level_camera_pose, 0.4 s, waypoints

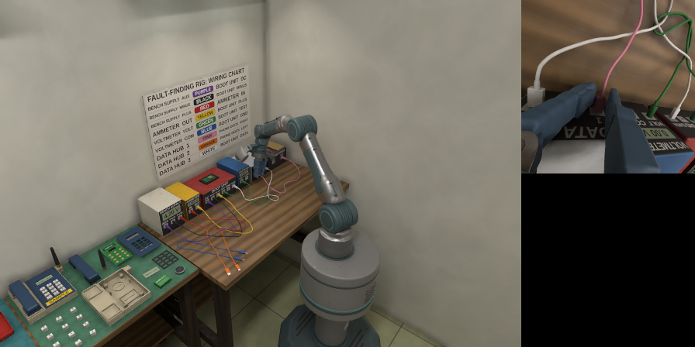R -36 1035 1734, -15 97 -19, -64 -24 -73, 21. Base. Camera 1087, -1 51 86, 100 1 0
R491759683485597481436476427021 B500500500

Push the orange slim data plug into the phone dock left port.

R491753683485597482436476427029
